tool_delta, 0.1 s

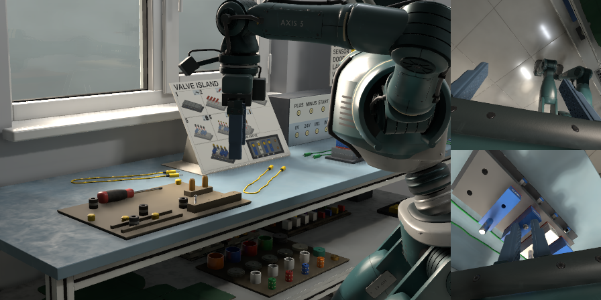R 477 391 2170, 0 100 0, 25 0 -97, 17. L 23 216 1072, 0 100 0, 8 0 100, 110. Base. Camera 475, 0 21 98, 100 -1 0

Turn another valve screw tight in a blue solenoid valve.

R500500500500501444500 L500500500 B500500500
